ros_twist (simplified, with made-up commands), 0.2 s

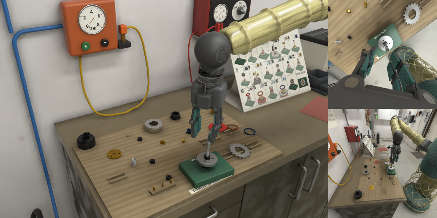R 593 -171 176, -1 0 -100, -97 -25 1, 40. Camera 251 449 654, 53 -68 -51, -78 -62 1

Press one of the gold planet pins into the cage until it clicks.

twist: {linear: {x: 0.063, y: 0.083, z: 0.017}, angular: {x: -0.01, y: -0.01, z: -0.10}}
gripper: {position: 0.014}
